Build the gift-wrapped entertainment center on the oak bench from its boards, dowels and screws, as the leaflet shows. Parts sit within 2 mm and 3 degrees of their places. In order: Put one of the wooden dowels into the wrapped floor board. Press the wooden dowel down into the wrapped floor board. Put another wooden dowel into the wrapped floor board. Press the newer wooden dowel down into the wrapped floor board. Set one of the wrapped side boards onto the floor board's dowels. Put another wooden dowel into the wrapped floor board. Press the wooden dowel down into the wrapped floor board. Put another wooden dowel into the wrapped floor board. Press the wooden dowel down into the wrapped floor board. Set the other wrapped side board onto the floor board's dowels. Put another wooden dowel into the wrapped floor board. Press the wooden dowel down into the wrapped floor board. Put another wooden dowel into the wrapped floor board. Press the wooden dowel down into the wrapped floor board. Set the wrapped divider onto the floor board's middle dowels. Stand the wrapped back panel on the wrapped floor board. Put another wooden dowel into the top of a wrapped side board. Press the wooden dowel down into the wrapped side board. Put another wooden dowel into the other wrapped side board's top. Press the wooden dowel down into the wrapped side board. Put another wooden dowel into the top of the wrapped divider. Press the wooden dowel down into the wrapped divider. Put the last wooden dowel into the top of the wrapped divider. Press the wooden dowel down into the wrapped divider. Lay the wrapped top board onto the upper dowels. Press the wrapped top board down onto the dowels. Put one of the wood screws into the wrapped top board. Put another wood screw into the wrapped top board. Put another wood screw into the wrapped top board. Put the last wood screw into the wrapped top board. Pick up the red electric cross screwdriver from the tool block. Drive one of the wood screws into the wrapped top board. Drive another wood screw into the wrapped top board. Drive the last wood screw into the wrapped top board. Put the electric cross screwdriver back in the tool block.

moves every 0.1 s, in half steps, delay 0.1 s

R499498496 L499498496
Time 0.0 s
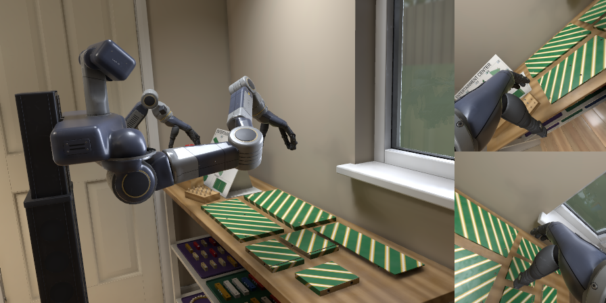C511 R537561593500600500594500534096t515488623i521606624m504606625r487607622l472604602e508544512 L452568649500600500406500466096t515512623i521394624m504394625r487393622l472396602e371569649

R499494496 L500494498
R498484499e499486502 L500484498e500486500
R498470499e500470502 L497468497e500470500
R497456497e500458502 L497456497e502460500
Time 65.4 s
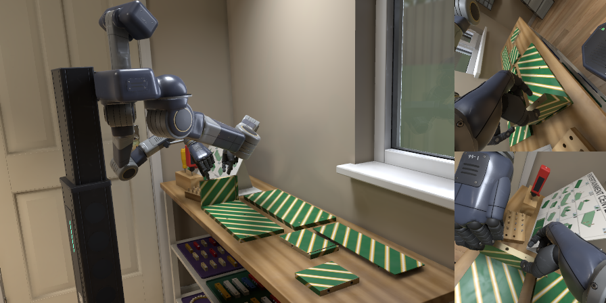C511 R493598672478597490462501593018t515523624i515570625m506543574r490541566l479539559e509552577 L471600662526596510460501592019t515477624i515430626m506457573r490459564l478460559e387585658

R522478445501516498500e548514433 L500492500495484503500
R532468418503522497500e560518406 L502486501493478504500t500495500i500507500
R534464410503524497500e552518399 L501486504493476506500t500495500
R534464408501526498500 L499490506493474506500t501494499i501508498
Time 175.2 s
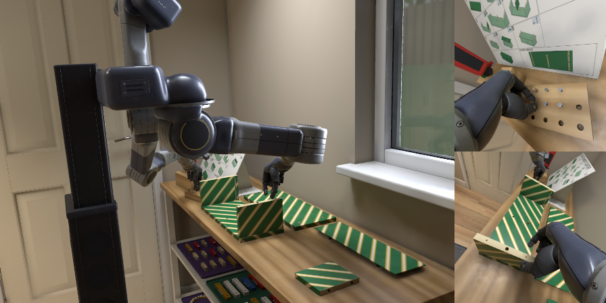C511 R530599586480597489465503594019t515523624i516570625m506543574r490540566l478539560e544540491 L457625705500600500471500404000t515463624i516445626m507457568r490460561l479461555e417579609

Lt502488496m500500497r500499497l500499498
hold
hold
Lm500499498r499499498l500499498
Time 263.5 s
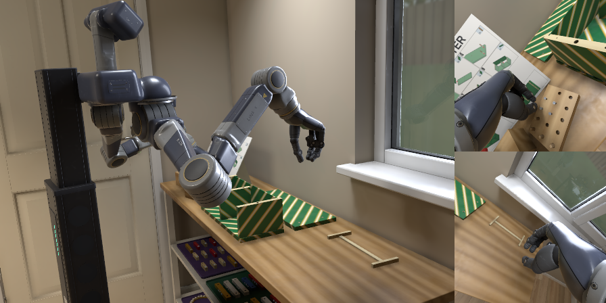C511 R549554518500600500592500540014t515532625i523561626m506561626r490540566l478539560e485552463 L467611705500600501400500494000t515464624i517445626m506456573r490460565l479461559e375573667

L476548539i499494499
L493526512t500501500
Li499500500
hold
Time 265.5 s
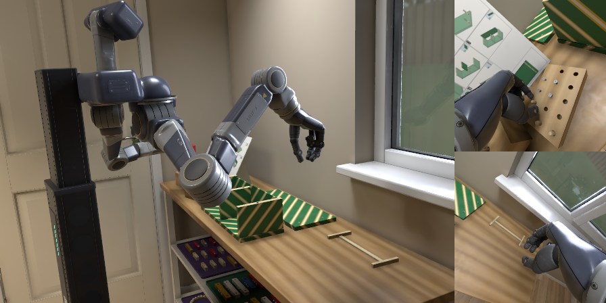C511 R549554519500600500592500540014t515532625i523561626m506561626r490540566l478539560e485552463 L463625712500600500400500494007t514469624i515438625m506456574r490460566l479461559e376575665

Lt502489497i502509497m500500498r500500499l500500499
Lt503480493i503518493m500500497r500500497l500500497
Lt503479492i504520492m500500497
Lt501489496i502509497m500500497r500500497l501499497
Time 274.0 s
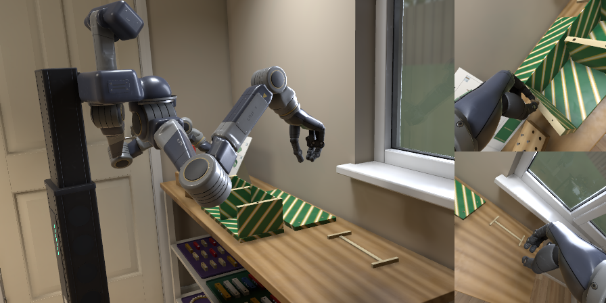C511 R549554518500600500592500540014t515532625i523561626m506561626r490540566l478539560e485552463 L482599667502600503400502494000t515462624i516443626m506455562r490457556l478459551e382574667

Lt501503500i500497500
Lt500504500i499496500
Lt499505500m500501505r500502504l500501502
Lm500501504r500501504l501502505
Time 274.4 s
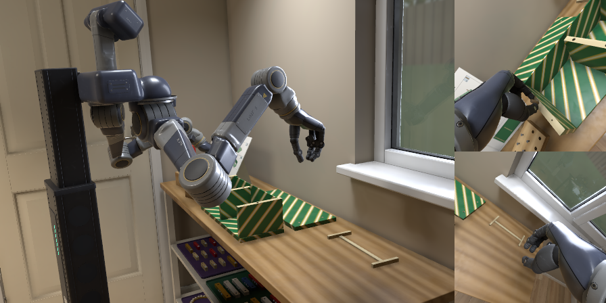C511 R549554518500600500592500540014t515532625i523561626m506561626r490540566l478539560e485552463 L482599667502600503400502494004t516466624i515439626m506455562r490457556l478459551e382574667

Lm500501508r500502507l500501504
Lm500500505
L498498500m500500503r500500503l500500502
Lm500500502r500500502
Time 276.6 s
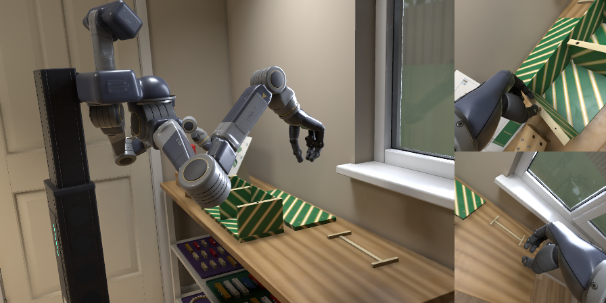C511 R549554518500600501592500540014t515532625i523561626m506561626r490540566l478539560e485552464 L486599667500600501400500494006t514467624i515437626m507456574r490459566l479460559e386572670

L499548502
L499548502
L501548504t502503502
Lt502504503
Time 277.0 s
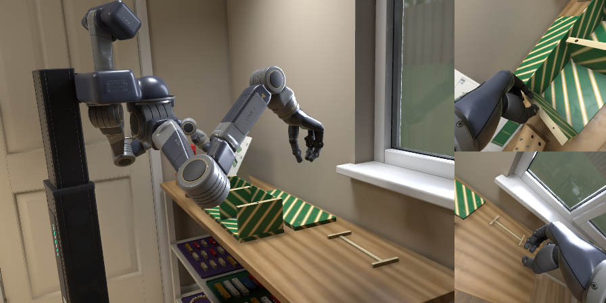C511 R549554518500600501592500540014t515532625i523561626m506561626r490540566l478539560e485552464 L485600667500600501400500494005t514467623i515437626m507456574r490459566l479460559e386573669

hold
Lt503505503
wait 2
L500516502t503506502
L500486502
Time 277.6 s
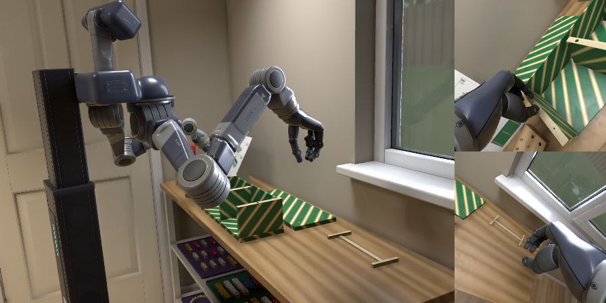C511 R549554518500600501592500540014t515532625i523561626m506561626r490540566l478539560e485552464 L485600667499600501400500494005t514467624i515437626m507456574r490459566l479460559e386573669

L500466502t503507502
L493458504t501501500
L467474526t499497499
L442494557e448496496
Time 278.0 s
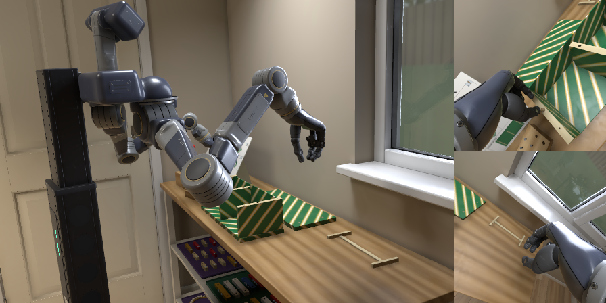C511 R550554519500600500592500540014t515532625i523561626m506561626r490540566l478539560e485552463 L485594669499600501400499494010t517472626i515437626m507456574r490459566l479460559e387571671

L432512570t498498499e440502488
L433522571t499499499e446506482
L436528569498502500500e452508479
L435530565e458508477
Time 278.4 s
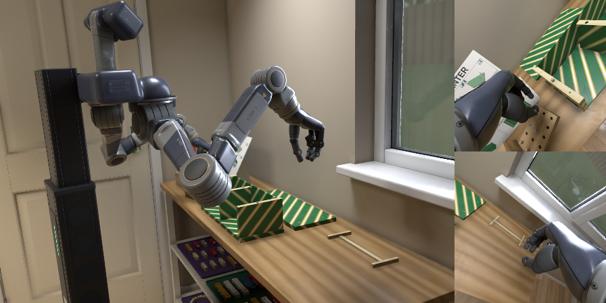C511 R549554519500600500592500540014t515532625i523561626m506561626r490540566l478539560e485552463 L471597684500600500400500494007t515469624i515437626m507456574r490459566l479460559e375571668

L435534563e462508478
L435538563e466508479
L436544560e473508482
L440548558e479508482
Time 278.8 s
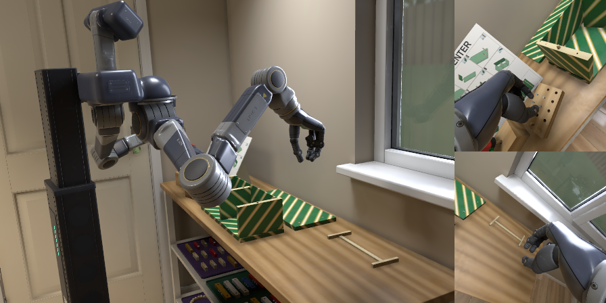C511 R549554518500600500592500540014t515532625i523561626m506561626r490540566l478539560e485552463 L457605698500600500400500495007t515469624i515437626m507456574r490459566l479460559e367573664

L449558553502498500500e490510482
L459564545e496512484
L475550524
L492526508
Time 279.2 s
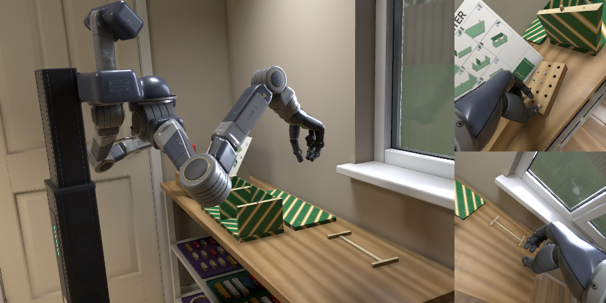C511 R549554519500600500592500540014t515532625i523561626m506561626r490540566l478539560e485551463 L447618709500600500400500494007t515469624i515437626m507456574r490459566l479460559e364575660

L500508500
hold
hold
hold
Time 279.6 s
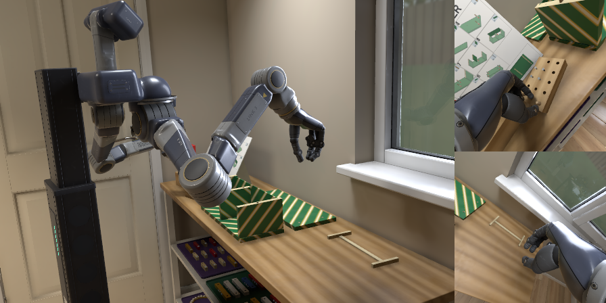C511 R549554519500600500592500540014t515532625i523561626m506561626r490540566l478539560e485552463 L447620709500600500400500494007t515469624i515437626m507456574r490459566l479460559e364576659

L500516498
L501530496498500500500
L501526496
L500516498
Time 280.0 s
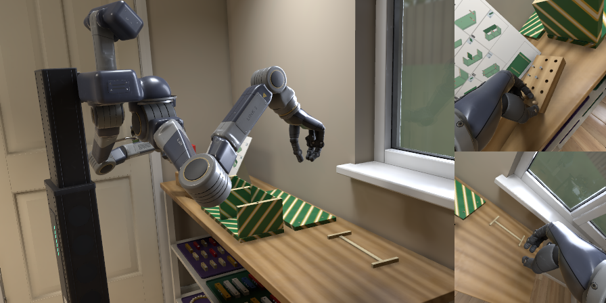C511 R549554519500600500592500540014t515532625i523561626m506561626r490540566l478539560e485552463 L447624709500600500400500494007t515469624i515437626m507456574r490459566l479460559e365577658

hold
hold
L496502501i500500499
hold
hold
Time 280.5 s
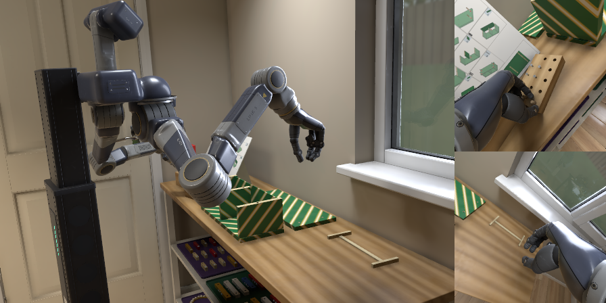C511 R549554518500600500592500540014t515532625i523561626m506561626r490540566l478539560e485552463 L447625709500600500400500494007t515469624i515437626m507456575r490459566l479460559e365578658

hold
hold
hold
hold
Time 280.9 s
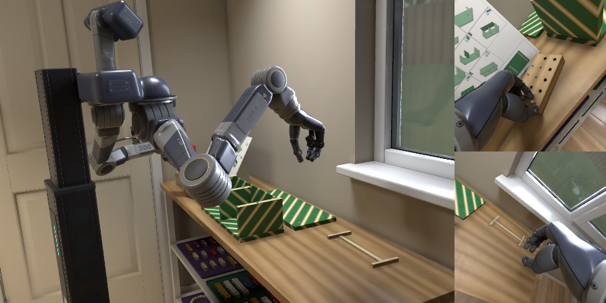C511 R549554518500600500592500540014t515532625i523561626m506561626r490540566l478539560e485552463 L447626709500600500400500494007t515469624i515438625m507456575r490459566l479460559e365578658

hold
Lt499497500i500502500
Lt499496500i500503500
Lt500496500
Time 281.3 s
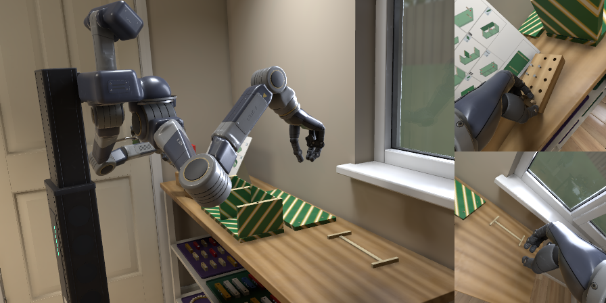C511 R549554518500600500592500540014t515532625i523561626m506561626r490540566l478539560e485552463 L447626709500600500400500494006t515468624i515438625m507456575r490459566l479460559e365578658

Lt500496500i500504500
Lt500496500i500504500
Lt500496500i500504500
Lt500496500i501505500
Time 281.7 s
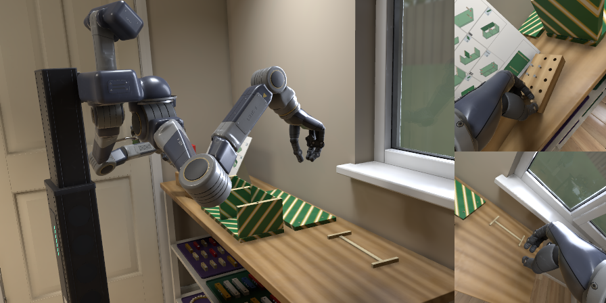C511 R549554518500600500592500540014t515532625i523561626m506561626r490540566l478539560e485552463 L447625709500600500400500494000t515463624i516441626m507456575r490459566l479460559e365578658

Lt500499500i500502500
Lt501496498i501506498m500500499r500500499
Lt501491497i502510496m500500497r500500497l500500497
Lt501489496i502511496
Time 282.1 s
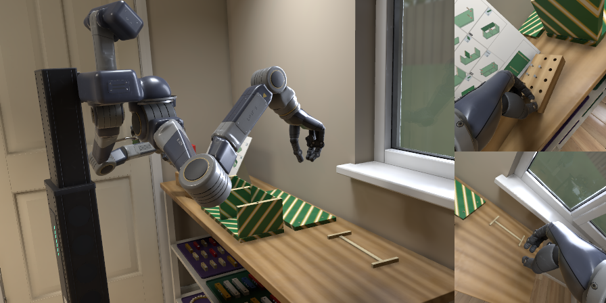C511 R549554518500600500592500540014t515532625i523561626m506561626r490540566l478539560e485552463 L447625709500600500400500494000t515462624i516442626m507456574r490459566l479460559e365578658

Lm500500497r500500497
Lm500500497r500500497l501499498
Lm500500497r500500497l501499498
Lm500500497r500500497l500499498
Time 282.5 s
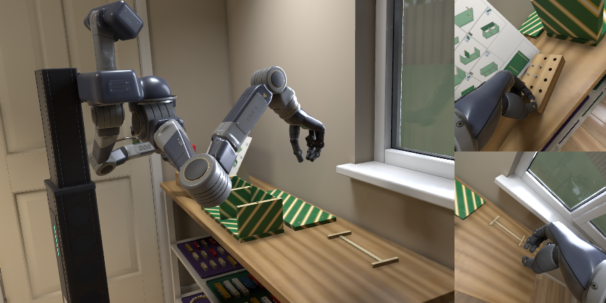C511 R549554518500600500592500540014t515532625i523561626m506561626r490540566l478539560e485552463 L447625709500600500400500494000t515461624i516443625m507456571r490460562l479460556e365578658

L498498500
L498492500m500500497r500500497l500500498
L498484499
L498472499m500500497r500499497l500499498
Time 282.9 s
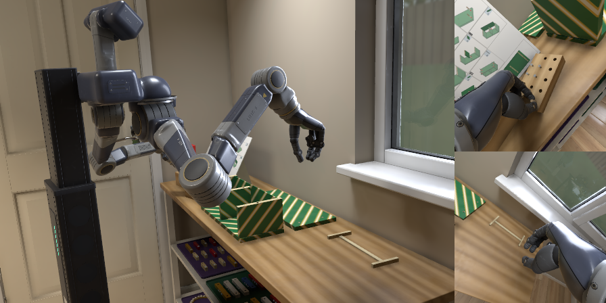C511 R549554519500600500592500540014t515532625i523561626m506561626r490540566l478539560e485552463 L447625709500600500400499494000t515461624i516443625m507456567r490460559l479459554e365578658

L503460493
L518444471m500500497l500499499e492488510
L534432445m500499498r499499499l500500499e494488510
L543432428e502494508
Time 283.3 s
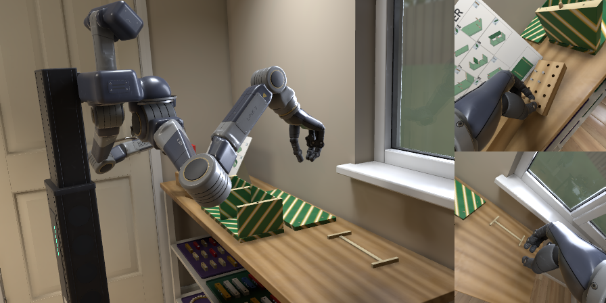C511 R549554519500600500592500540014t515532625i523561626m506561626r490540566l478539560e485552463 L449616706500600500400500494000t515461624i516443625m507456564r491459557l478458552e364576659

L545438421e508496508
L545446420500500498500e513498509
L545452420e519496512
L544456418e526496516
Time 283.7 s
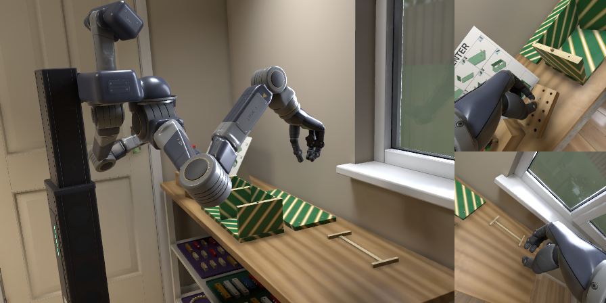C511 R549554518500600500592500540014t515532625i523561626m506561626r490540566l478539560e485552463 L458603690500600500400500494000t515461624i516443625m507455563r490458556l478458551e365575661

L544458416e533496519
L545462413e540496521
L545466411e549494523
L544470409e557492523
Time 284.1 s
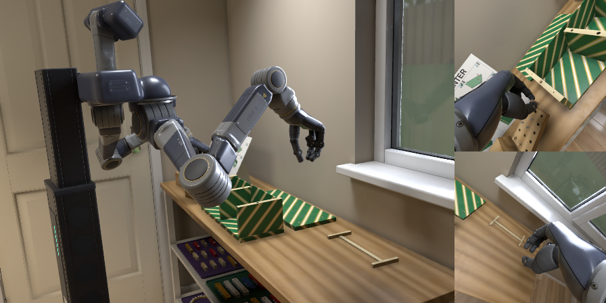C511 R549554519500600500592500540014t515532625i523561626m506561626r490540566l478539560e485552463 L469594671500600500400500494000t515461624i516443625m507455563r490458556l478458551e372574665

L544472409e565490522
L546476409e574490519
L546480409e582488516
L546484409e587488510
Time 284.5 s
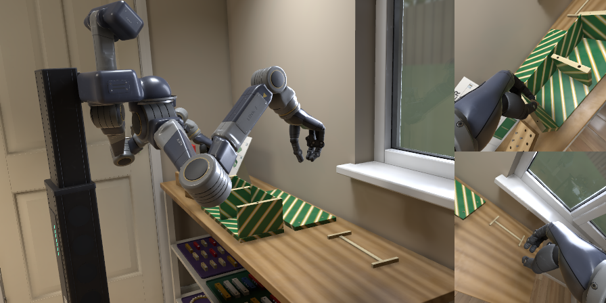C511 R549554518500600500592500540014t515532625i523561626m506561626r490540566l478539560e485552463 L479588651500600500400500494000t515461624i516443625m507455563r490458556l478458551e386572670

L546486409e593486503
L546490407t502490497r500499500e595486494
L546494407e597486483
L546496407e595486475
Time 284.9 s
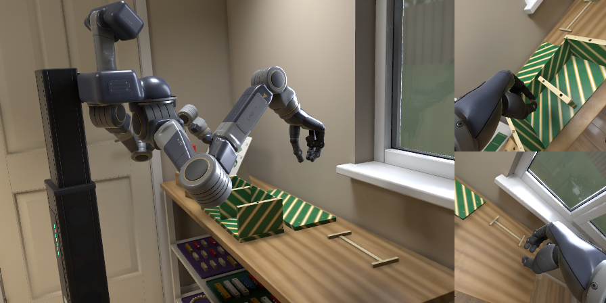C511 R549554518500600500592500540014t515532625i523561626m506561626r490540566l478539560e485552463 L490585631500600500400500494000t515461624i516443625m507455563r490458556l478458551e407569670

L546500409e593486466
L546504409e587486461
L546510409e583486451
L549514410e576488447
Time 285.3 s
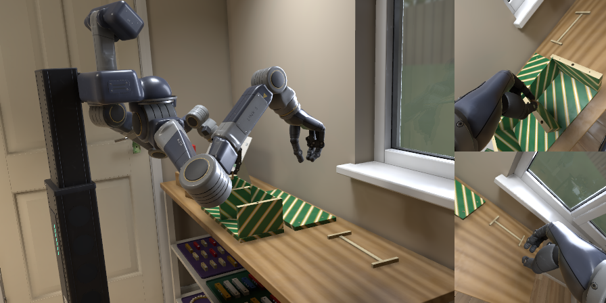C511 R549554518500600500592500540014t515532625i523561626m506561626r490540566l478539560e485552463 L501585610500600500400500493000t515461624i516443625m507455563r490457556l478458551e427565663

L549518410e569488443
L547524413
L543528422
L526530453500502500500
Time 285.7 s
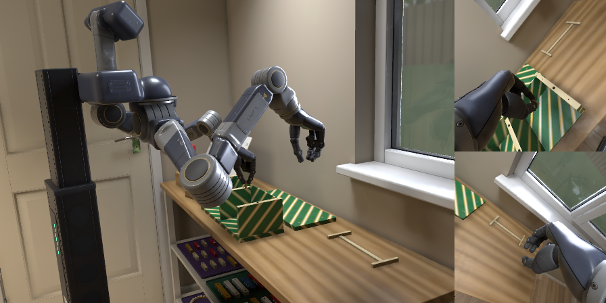C511 R550554518500600500592500540014t515532625i523561626m506561626r490540566l478539560e485551463 L512589590500600500400500494000t515461624i516443625m507455563r490457556l478458551e443563650

L507526486
L497516503500500498500
hold
hold
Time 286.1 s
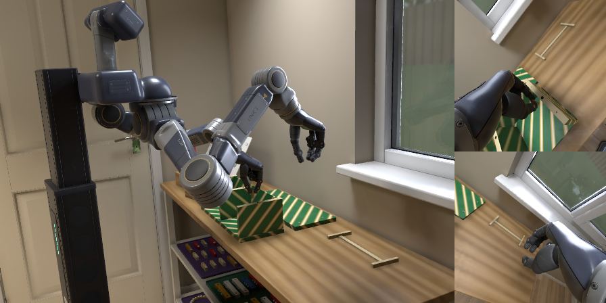C511 R549554518500600500592500540014t515532625i523561626m506561626r490540566l478539560e485552463 L516595584500600500400500494000t515461624i516443625m507455563r490457556l478458551e446564645

hold
L511500487499500496500
L522502478501500494500
L515504484
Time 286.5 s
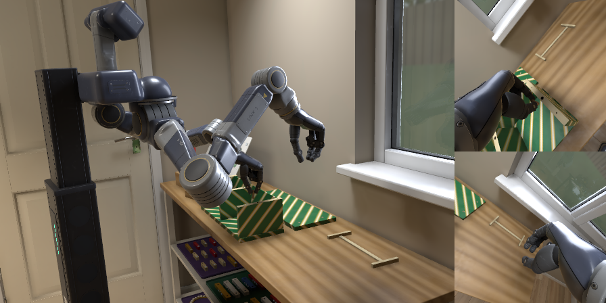C511 R549554518500600500592500540014t515532625i523561626m506561626r490540566l478539560e485552463 L517595583501600500400501494000t515461624i516443625m507455563r490457556l478458551e446564644

L505508495
L498508500e500498502
L496508501
hold
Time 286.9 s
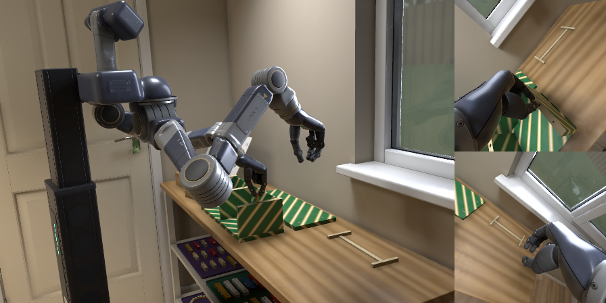C511 R550554518500600500592500540014t515532625i523561626m506561626r490540566l478539560e485552463 L519597581503600501400503494000t515461624i516443625m507455563r490457556l478458551e447564643

L498504500
hold
L496504501
L496504501
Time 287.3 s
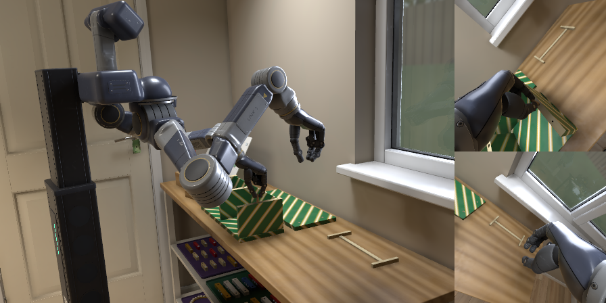C511 R549554518500600500592500540014t515532625i523561626m506561626r490540566l478539560e485552463 L520598581503600501400503494000t515461624i516443625m507455563r490457556l478458551e447564643

L496504501
hold
hold
Lt502492497i501507497
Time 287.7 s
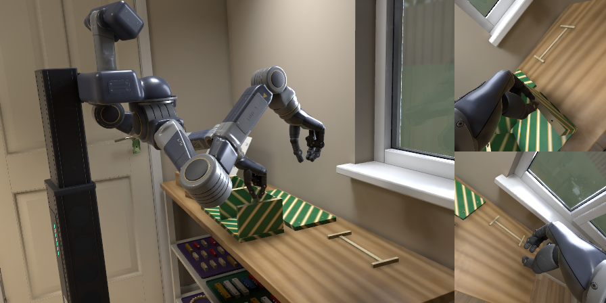C511 R549554518500600500592500540014t515532625i523561626m506561626r490540566l478539560e485552463 L519598581503600500400503494000t515461624i516444625m507455563r490457556l478458551e447565643

Lt500497499i500503499
Lt500501500i500499500
Lt500502500i500498500
Lt500503500i500497500
Lt500504500i499496500
Lt500504500m500500501
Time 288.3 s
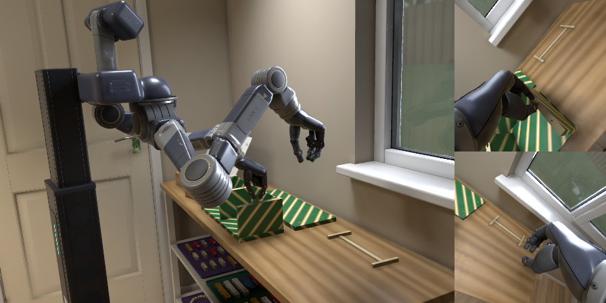C511 R549554518500600500592500540014t515532625i523561626m506561626r490540566l478539560e485552463 L519599581503600501400503494001t515464624i516442625m507455563r490457556l478458551e447565643

Lm500499504r500502504l500501501
Lm500501507r500501504l501502505
Lt500501500m500501504r500500505l500501504
Lm499501506r500501505l500501503
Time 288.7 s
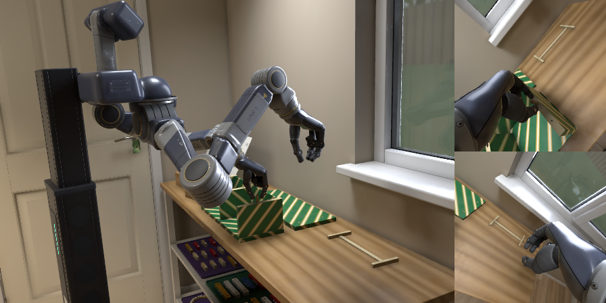C511 R549554518500600500592500540014t515532625i523561626m506561626r490540566l478539560e485552463 L519599581503600501400503494006t515468624i515438625m507455567r490459559l478460553e447565643

Lm499501504r500501505l501502503
Lm500501504r500502503l501501503
L498496500m500500502r500500502
L498482500500500502500m500500502
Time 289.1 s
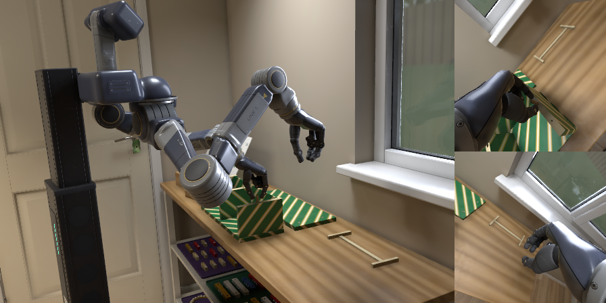C511 R549554518500600500592500540014t515532625i523561626m506561626r490540566l478539560e485552463 L519599581503600501400503494006t515468624i515438625m506457572r490460565l479462557e447565643

L500470500499500504500l500500501
L513474501l500500501
L525488502500500502500l500500501
L519498502500500502500
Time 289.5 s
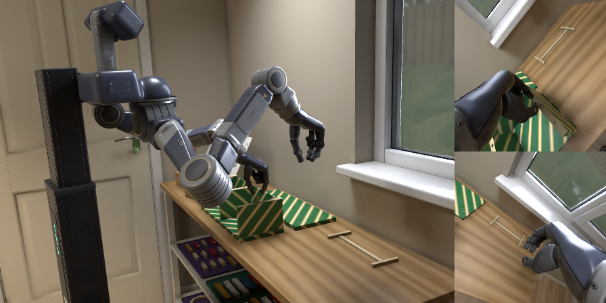C511 R549554518500600500592500540014t515532625i523561626m506561626r490540566l478539560e485552463 L521594581501600500400501494006t515468624i515438625m506457574r490460566l479461559e449562642

L504504501
L499510502
L496514501
L496518501
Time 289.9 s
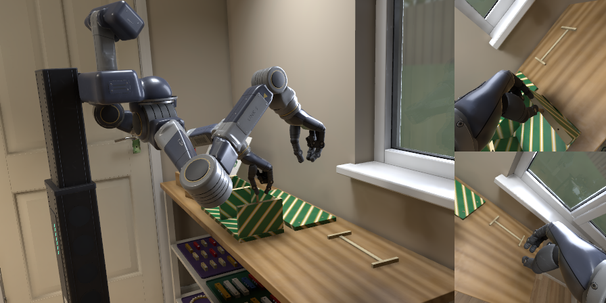C511 R550554518500600500592500540014t515532625i523561626m506561626r490540566l478539560e485552463 L524595581500600500400500494006t515469624i515438625m506457574r490460566l478461559e450561641

L496524501
L497532503
L497540503t501501501e494510499
L497546503
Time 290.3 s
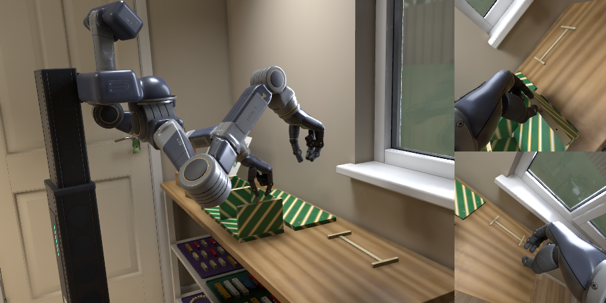C511 R549554518500600500592500540014t515532625i523561626m506561626r490540566l478539560e485552463 L523597581500600500400500494005t514468624i515438625m506457574r490460566l478461559e449563641

L497550505
L497552505t503502501
L499552504
L499552504t504502502
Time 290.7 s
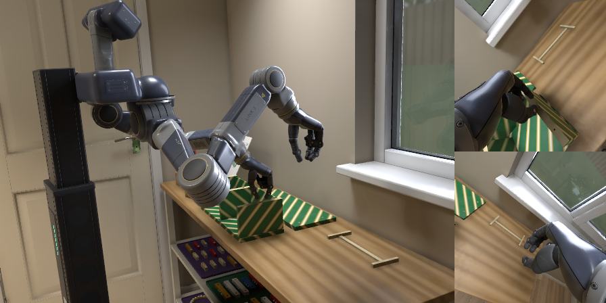C511 R549553518500600500592500540014t515532625i523561626m506561626r490540566l478539560e485552464 L523599580500600500400500495005t513468624i515438625m506457574r490460566l478461559e449563641

Lt504502502
Lt505502502
hold
Lt506503502
hold
L497544505t507503502
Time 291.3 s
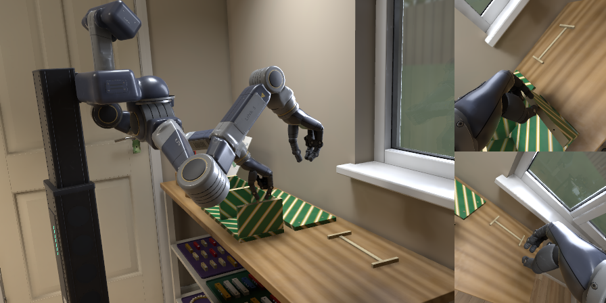C511 R548553518500600500592500540014t515532625i523561626m506561626r490540566l478539560e485552464 L523600580500600500400500495005t513468624i515438625m506457574r490460566l478461559e449563640

L497518505
L497490505t507503502
L498470500500498498500t506504502
L493458506t500501500e505482511
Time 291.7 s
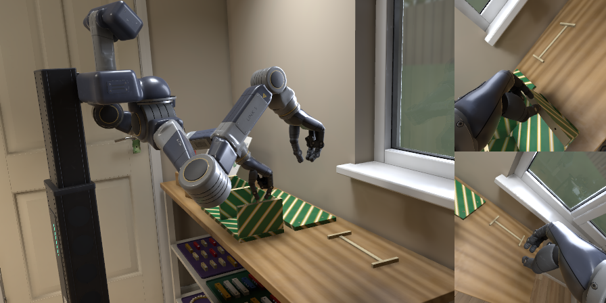C511 R550554518500600500592500540014t515532625i523561626m506561626r490540566l478539560e485552463 L523599581498600500400498494007t518469625i515438625m506457574r490460566l478461559e449563640

L472470538t496498499e482494537
L456486574t495498499e453514561
L448496591e438524566
L448498591e432522561
